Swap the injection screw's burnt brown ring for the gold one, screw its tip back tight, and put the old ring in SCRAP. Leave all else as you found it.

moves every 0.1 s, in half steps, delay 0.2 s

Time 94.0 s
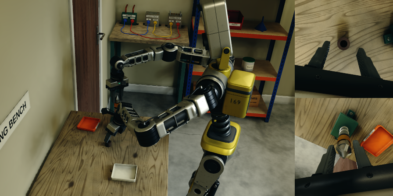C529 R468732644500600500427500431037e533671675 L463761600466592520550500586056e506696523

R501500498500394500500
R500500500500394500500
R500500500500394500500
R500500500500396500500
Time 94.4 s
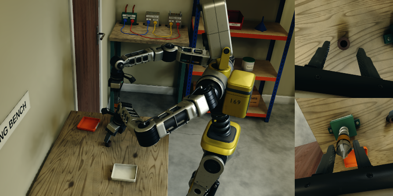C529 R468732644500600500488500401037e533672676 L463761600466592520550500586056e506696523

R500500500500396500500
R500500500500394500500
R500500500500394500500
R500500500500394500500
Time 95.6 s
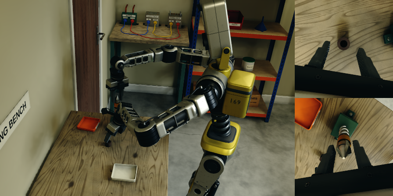C529 R468732644500600500575500566037e533674676 L463761600466592520550500586056e506696523

R500500500500500500463
hold
hold
hold
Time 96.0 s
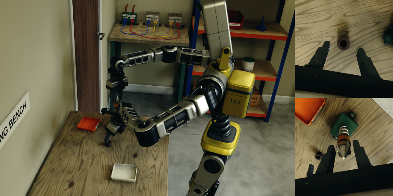C529 R468732644500600500571500571035e533674676 L463761600466592520550500586056e506696523

R500500500500518500500
R500500500500558500500
R500500500500590500500
R500500500500602500500e501490498
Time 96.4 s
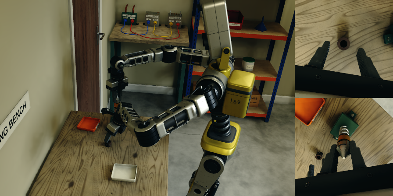C529 R468732644500600500574500567025e533674676 L463761600466592520550500586056e506696523

R500500500500606500500
R500500500500606500500
R500500500500606500500
R500500500500606500500
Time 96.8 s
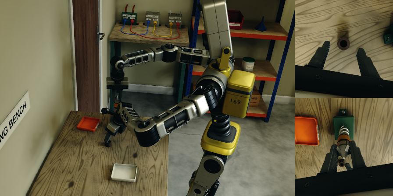C529 R468732644500600500600500502025e533673676 L463761600466592520550500586056e506696523

R500500500500606500500
R500500500500606500500
R500500500500606500500
R498500499500606500500
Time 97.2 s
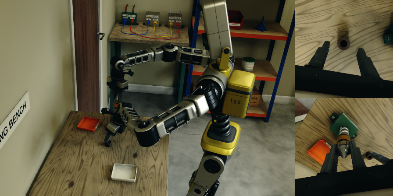C529 R468732644500600500572500431025e533672676 L463761600466592520550500586056e506696523

R498500499500606500500
R500500500499606502500
R500500500499606502500
R499500502500606500500
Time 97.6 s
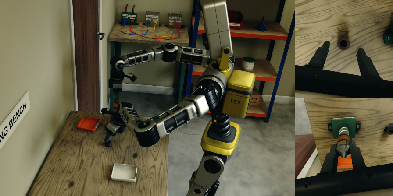C529 R468732644500600500502500400025e533672675 L463761600466592520550500586056e506696523

R499500502500604500500
R499500502500606500500
R499500502500606500500
R499500502500606500500
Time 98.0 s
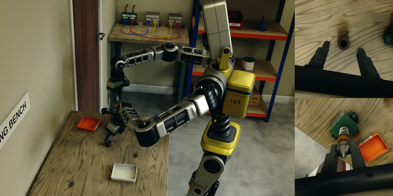C529 R468732644500600500431500428025e533671675 L463761600466592520550500586056e506696523

R499500502500606500500
R499500502500606500500
R499500502500606500500
R499500502500606500500e501488496
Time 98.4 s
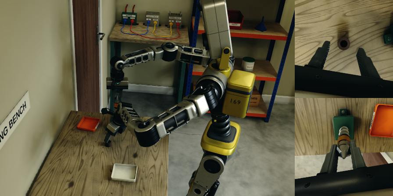C529 R468732644500600500400500498025e533670675 L463761600466592520550500586056e506696523

R499500502500590500500
R500500500500550500500
hold
hold
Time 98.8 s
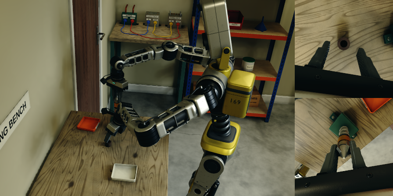C529 R468732644500600500425500566025e533669674 L463761600466592520550500586056e506696523

R500500500500500500512
hold
R500500500500496500500
R500500500500464500500
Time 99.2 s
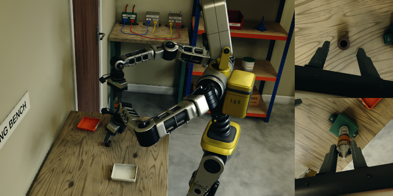C529 R468732644500600500430500571037e533668674 L463761600466592520550500586056e506696523

R500500500500424500500
R500502500500400500500
R500500500500394500500
R502500501500394500500
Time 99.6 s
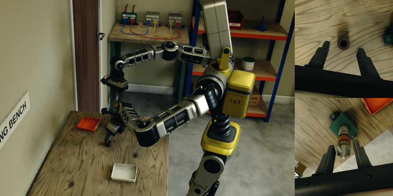C529 R468732644500600500418500557037e533669674 L463761600466592520550500586056e506696523

R500500500500394500500
R500502500500394500500
R500500500500396500500
R500500500500396500500
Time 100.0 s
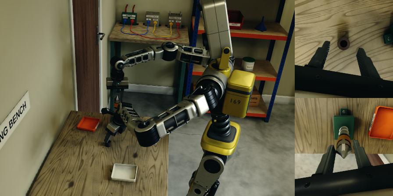C529 R468732644500600500404500473037e533670675 L463761600466592520550500586056e506696523

R500500500500394500500
R500500500500394500500
R500500500500394500500
R500500500500394500500
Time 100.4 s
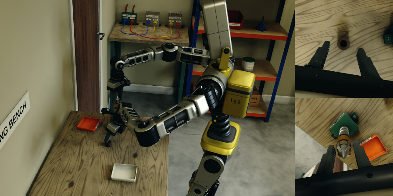C529 R468732644500600500450500413037e533671675 L463761600466592520550500586056e506696523

R500500500500396500500
R500500500500396500500
R500500500500394500500
R500500500500394500500
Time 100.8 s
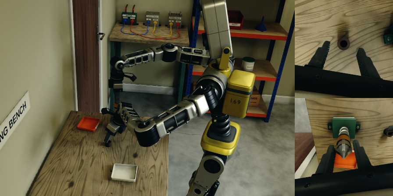C529 R468732644500600500526500403037e533672675 L463761600466592520550500586056e506696523

R500500500500394500500
R500500500500394500500
R500500500500394500500
R500500500498394499500
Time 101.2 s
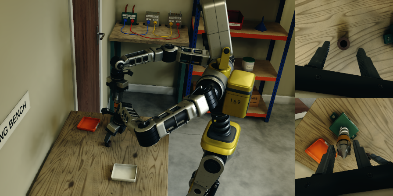C529 R468732644500600500587500450037e533673676 L463761600466592520550500586056e506696523

R500500500500396500500
R500500500500396500500
R501500498500398500500
R500500500500430500500
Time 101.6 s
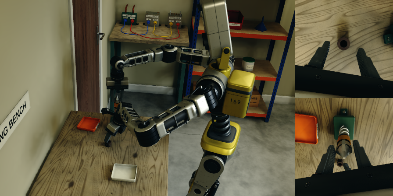C529 R468732644500600500597500526037e533673676 L463761600466592520550500586056e506696523

R500500500500470500500
hold
R500500500500500500463
hold
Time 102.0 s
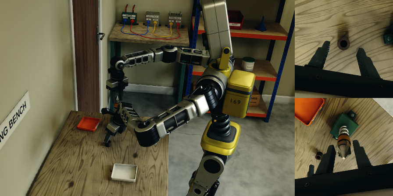C529 R468732644500600500571500570037e533674676 L463761600466592520550500586056e506696523

R500500500
hold
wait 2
R500500500500546500500
R500500500500592500500
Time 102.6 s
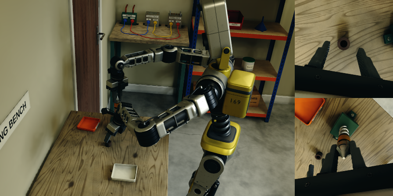C529 R468732644500600500571500570025e533674676 L463761600466592520550500586056e506696523

R500500500500608500500
R500500500500608500500
R500500500500610500500
R500500500500610500500
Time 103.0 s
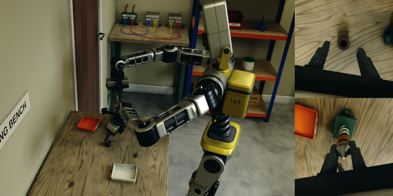C529 R468732644500600500597500525025e533674676 L463761600466592520550500586056e506696523

R500500500500610500500
R500500500500610500500e498490495
R500500500500610500500
R500500500500612500500
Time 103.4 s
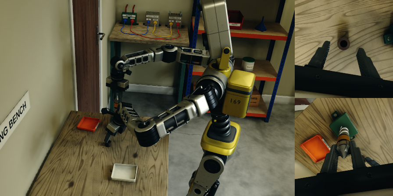C529 R468733644500600500584500446025e533673676 L463761600466592520550500586056e506696523

R500500500500612500500
R500500500500610500500
R500500500500610500500
R500500500500610500500
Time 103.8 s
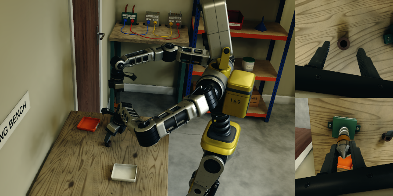C529 R468733644500600500528500404025e533672676 L463761600466592520550500586056e506696523

R500500500500610500500
R500500500500604500500
R500500500500570500500
R500500500500534500500
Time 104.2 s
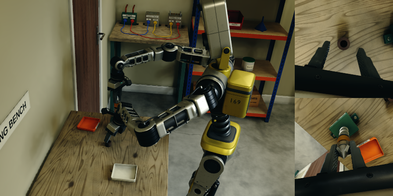C529 R468733644500600500449500414025e533671675 L463761600466592520550500586056e506696523

R499500502500516500500
R499500502500512500500
R499500502500512500500
R500500500500514500500
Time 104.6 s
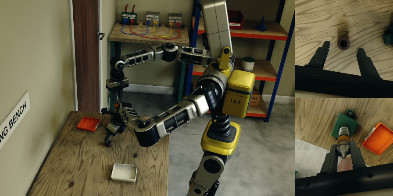C529 R468733644500600500417500445025e533671675 L463761600466592520550500586056e506696523

R500500500500524500500
R500500500500534500500
R499500502500538500500
R499500502500538500500
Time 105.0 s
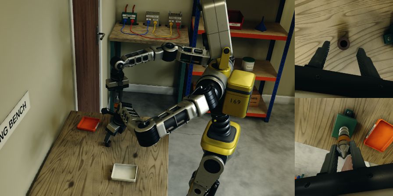C529 R468733644500600500411500455025e533671675 L463761600466592520550500586056e506696523

R499500502500538500500
R500500500500538500500
R500500500500530500500
R500500500500492500500
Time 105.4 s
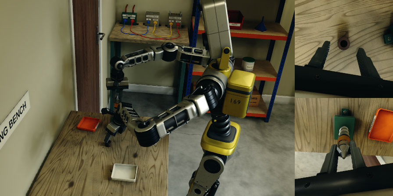C529 R468733644500600500402500481025e533670675 L463761600466592520550500586056e506696523

hold
hold
hold
hold
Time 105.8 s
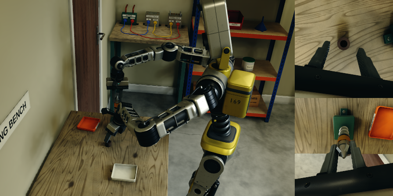C529 R468733644500600500402500483025e533670675 L463761600466592520550500586056e506696523

R500500500500500500519
hold
hold
hold
R500494500500500500506 L497506501500500500493
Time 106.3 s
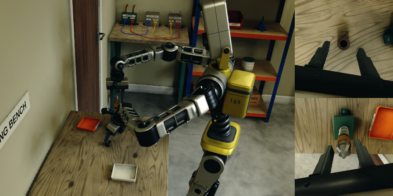C529 R468733644500600500402500482044e533670675 L463761600466592520550500586056e506696523

R500472500 L491528505
R502450501500500500506 L488546508498500499490
R506440500 L489546506
R516442502 L491534505
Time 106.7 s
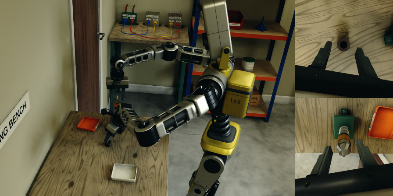C529 R468732644500600500402500482050e533669675 L462762600466592520550500586049e506697524

R543460506 L495518502
R570480513 L497506501502500501460
R590490516 L500500500500500500460
R601492516 L503500499500500500490
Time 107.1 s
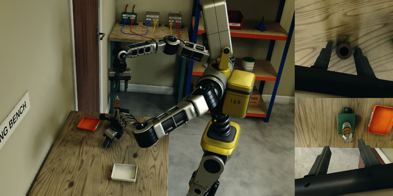C529 R473719645500600500402500482056e535661681 L460771602466592519550500586044e505701527

R606492516 L500500500500500500490
R604492515 L500500500500498500490
R599492515
R587494513 L500500500500500500500
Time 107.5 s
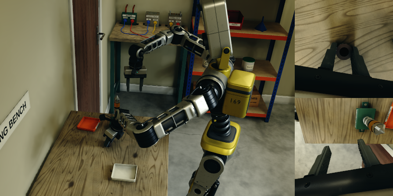C529 R493717649499600500402499482056e544654699 L460771602466592520550500586029e505701527

R565496510
R540498507
R518500503
hold
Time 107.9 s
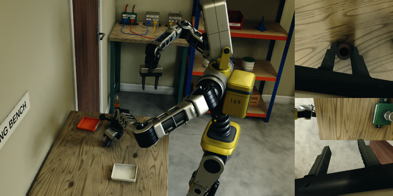C529 R512715652499600500402499483056e553650710 L460771602466592519550500587029e505701527

hold
L500476500
L497452501
L490442513
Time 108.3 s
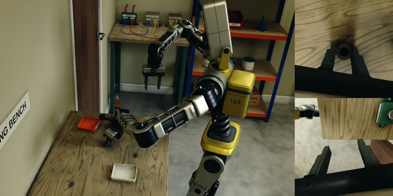C529 R514715652500600500402500483056e554649711 L460771602466592519550500587029e505701527

L483452528
L465472551500502500500
L449490570
L439498584500502500500
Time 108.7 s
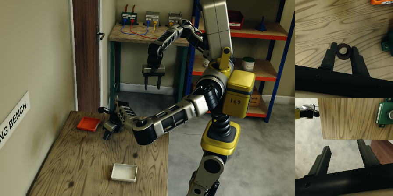C529 R514715652500600500402500482056e554649711 L458761604466592519550500587029e504698528

L436498587
L438498587501502503500
L438498587501502503500
L439500584500502500500
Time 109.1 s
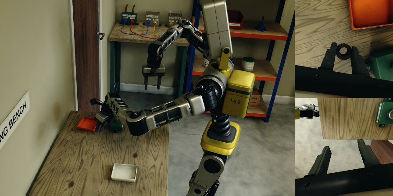C529 R514715652500600500402500483056e554649711 L446759621467592520551500586029e497699546

L444498577500502500500
L458498559
L472498538
L485500518
